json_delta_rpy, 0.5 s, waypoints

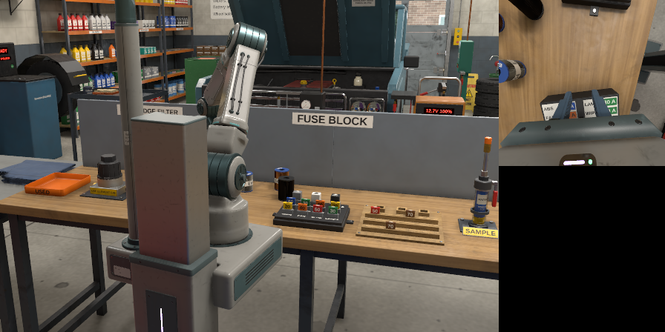R 461 229 121, 3 -12 -99, -94 -33 2, 38. Base. Camera -1037 -627 615, 86 43 -27, 44 -90 0

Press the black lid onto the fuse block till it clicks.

{"arm": {"position": {"x": -31.6, "y": 114.0, "z": -19.4}, "rotation": {"roll": 6.4, "pitch": 1.5, "yaw": 1.9}}}
